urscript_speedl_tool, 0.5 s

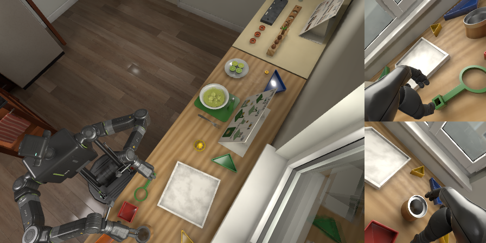R -390 1210 -85, -1 100 0, 90 1 -43, 96, tips 15 -12 123, 23 106 124, 6 106 125, -9 40 66, -21 39 60. L -312 1268 201, 0 100 1, -82 0 57, 42, tips 15 -19 124, 24 -75 126, 6 -76 125, -10 -40 66, -21 -39 60. Base. Camera 1387, -7 92 40, 100 8 0

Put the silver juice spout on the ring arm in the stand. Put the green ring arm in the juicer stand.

speedl(in_tool([-0.058, 0.120, 0.089, -0.01, 0.00, -0.30]), a=5) # right
rq_move(0) # right
set_thumb([0.000, 0.000, 0.000]) # right
set_index([0.000, 0.000, 0.000]) # right
set_middle([0.000, 0.000, 0.000]) # right
set_ring([0.000, 0.000, 0.000]) # right
set_little([0.000, 0.000, 0.000]) # right
speedl(in_tool([0.063, -0.002, 0.047, 0.01, 0.00, -0.07]), a=5) # left
rq_move(153) # left
set_thumb([0.000, -0.003, 0.000]) # left
set_index([0.000, 0.004, 0.000]) # left
set_middle([0.000, 0.003, 0.000]) # left
set_ring([0.000, 0.000, 0.000]) # left
set_little([-0.002, -0.001, -0.001]) # left
set_base([0.000, 0.000, 0.000])
